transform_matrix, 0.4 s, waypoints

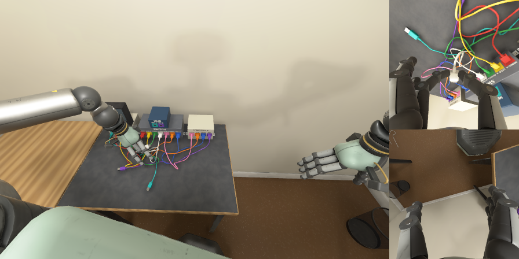R 424 -330 276, 0 0 -100, 0 100 0, 126, tips 0 -75 145, 23 74 147, 0 74 147, -23 74 147. L 449 356 136, 17 -22 -96, 77 64 -1, 14, tips 0 17 144, 23 -78 145, 0 -15 146, -23 -78 145. Base. Camera 130 21 701, 64 17 -75, 25 -97 0
right matrix: -1.000 0.001 -0.002 0.424 0.001 1.000 -0.001 -0.330 0.002 -0.001 -1.000 0.276; gripper: 0.126; thumb: 0.000 -0.075 0.145; index: 0.023 0.074 0.147; middle: 0.000 0.074 0.147; ring: -0.023 0.074 0.147
left matrix: -0.620 0.765 0.173 0.449 0.734 0.644 -0.217 0.356 -0.278 -0.008 -0.961 0.136; gripper: 0.014; thumb: 0.000 0.017 0.144; index: 0.023 -0.078 0.145; middle: 0.000 -0.015 0.146; ring: -0.023 -0.078 0.145
base: 0.000 0.000 0.000

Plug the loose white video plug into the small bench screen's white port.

right matrix: -1.000 0.001 -0.001 0.424 0.001 1.000 -0.001 -0.330 0.001 -0.001 -1.000 0.276
left matrix: -0.941 0.205 0.269 0.463 0.195 0.979 -0.066 0.396 -0.277 -0.009 -0.961 0.137; gripper: 0.000; thumb: 0.000 -0.002 0.136; middle: 0.000 0.014 0.131
